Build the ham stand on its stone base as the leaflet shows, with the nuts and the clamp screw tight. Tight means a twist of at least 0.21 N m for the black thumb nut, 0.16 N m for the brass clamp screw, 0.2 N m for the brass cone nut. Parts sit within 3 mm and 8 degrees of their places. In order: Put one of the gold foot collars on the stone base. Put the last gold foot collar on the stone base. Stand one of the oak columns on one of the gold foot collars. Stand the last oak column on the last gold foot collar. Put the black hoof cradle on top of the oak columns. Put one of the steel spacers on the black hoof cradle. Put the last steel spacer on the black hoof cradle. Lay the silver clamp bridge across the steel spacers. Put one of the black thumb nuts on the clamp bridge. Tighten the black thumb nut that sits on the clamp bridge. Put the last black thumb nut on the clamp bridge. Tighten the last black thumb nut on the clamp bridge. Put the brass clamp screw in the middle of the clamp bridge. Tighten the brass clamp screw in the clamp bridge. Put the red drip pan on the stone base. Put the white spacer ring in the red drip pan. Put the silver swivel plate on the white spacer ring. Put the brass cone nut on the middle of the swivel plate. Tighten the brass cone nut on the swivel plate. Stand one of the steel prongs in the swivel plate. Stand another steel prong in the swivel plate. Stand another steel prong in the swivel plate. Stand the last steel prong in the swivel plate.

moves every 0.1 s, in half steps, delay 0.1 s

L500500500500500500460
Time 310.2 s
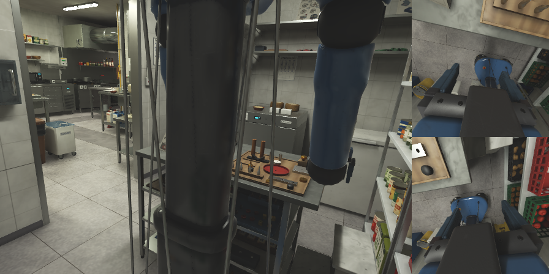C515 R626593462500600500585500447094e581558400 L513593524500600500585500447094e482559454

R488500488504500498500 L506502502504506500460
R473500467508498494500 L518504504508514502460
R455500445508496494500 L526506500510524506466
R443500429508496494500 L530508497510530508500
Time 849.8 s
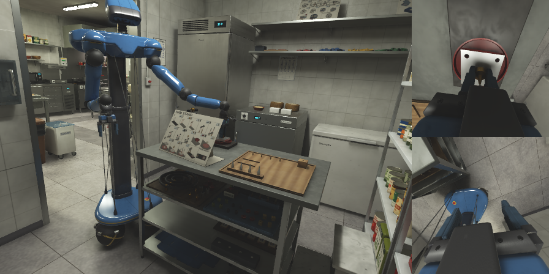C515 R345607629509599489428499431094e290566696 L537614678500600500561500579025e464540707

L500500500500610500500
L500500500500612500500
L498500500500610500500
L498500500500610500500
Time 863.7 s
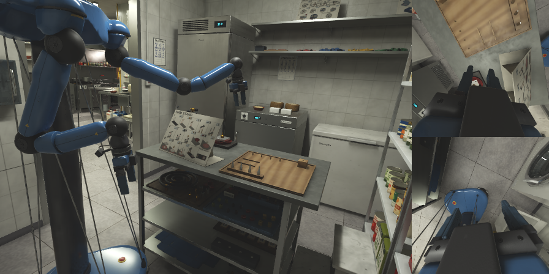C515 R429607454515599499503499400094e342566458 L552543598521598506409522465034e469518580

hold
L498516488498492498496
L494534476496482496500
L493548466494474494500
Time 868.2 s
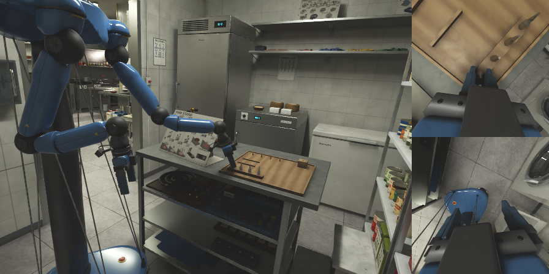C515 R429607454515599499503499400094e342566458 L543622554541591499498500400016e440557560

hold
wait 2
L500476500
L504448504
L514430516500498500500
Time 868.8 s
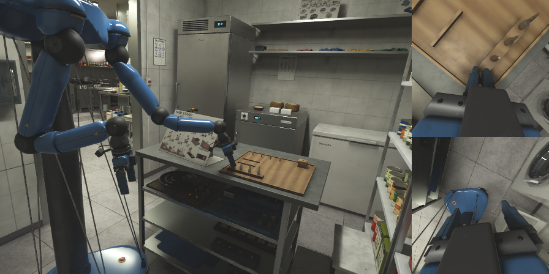C515 R429607454515599499503499400094e342566458 L543620554541591499498500400013e440557560

L525422530
L533418539
L535418545500498502500
L533418545
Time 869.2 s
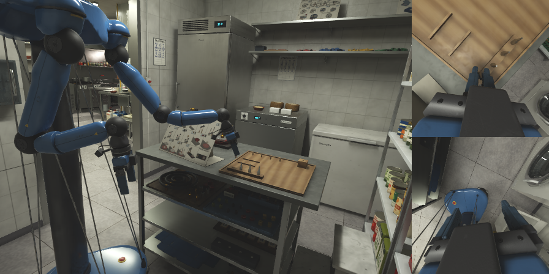C515 R429607454515599499503499400094e342566458 L548604559541591500499500400013e444554562

L531418545500498500500
L529418545
L529418545
L527418545502498500500
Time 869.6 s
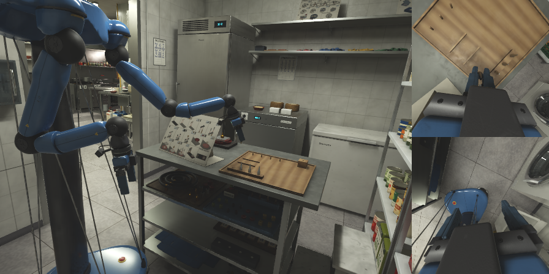C515 R429607454515599499503499400094e342566458 L555586569540591500501500400013e453546566

L525416546
L523416546
L521416546
L519418544
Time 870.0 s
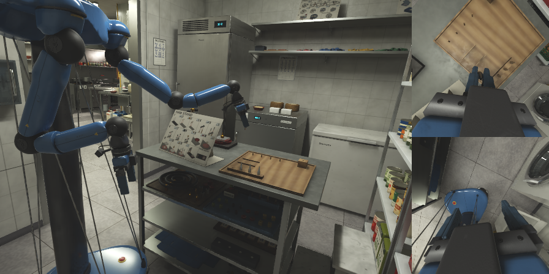C515 R429607454515599499503499400094e342566458 L561567579540591501502500400013e461536571

L517422542
L513434534500498500500
L510452524
L504476512
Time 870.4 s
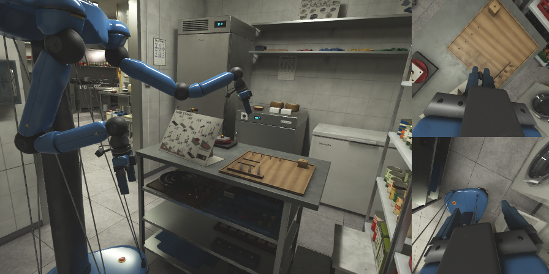C515 R429607454515599499503499400094e342566458 L565551588540591501502500400013e467524576

L502492504
hold
hold
hold
B498502498
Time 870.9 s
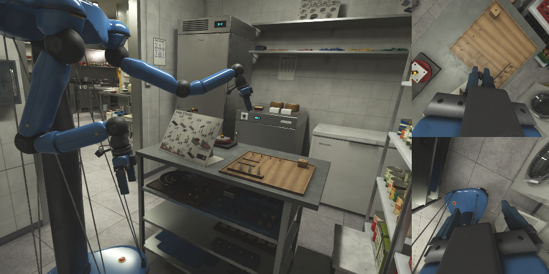C515 R429607454515599499503499400094e342566458 L565548590540591501502500400013e468522577

B493505495
B488509492
B484513488
B480517485
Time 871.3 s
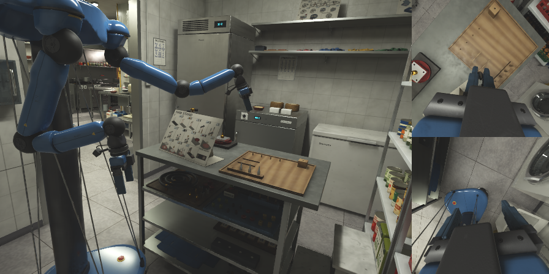C515 R425608455514599499502499400094e339566460 L564548589540592501501501400013e466522578

B476520482
B472523479
B469526476
B466528474
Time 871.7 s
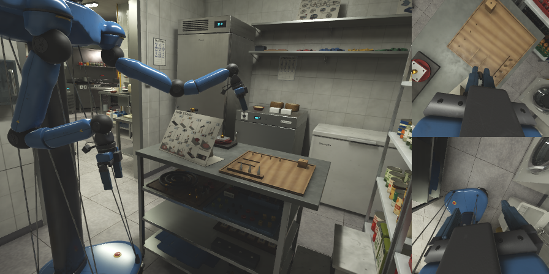C515 R410607462515599498496499400094e326566471 L557548587540592498495500400013e460522581

B463530472
B461533470
B459534469
B459535468
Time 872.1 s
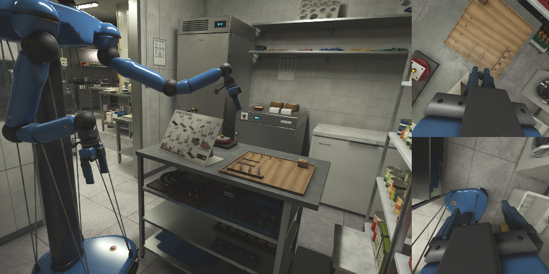C515 R390607473514599497487499401094e308566488 L547548584540591495486500401013e450522587

B458536468
B458536468
B458535468
B458535468
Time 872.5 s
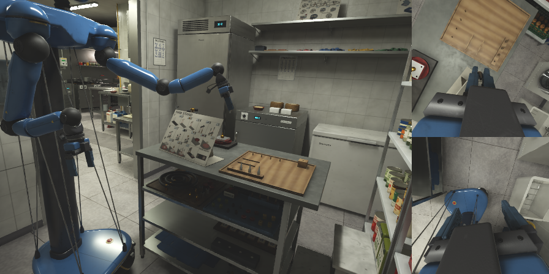C515 R368607487514599496477499403094e288566511 L536548583539591491476500403013e440522595

B460533469
B462531470
B464529473
B466528475
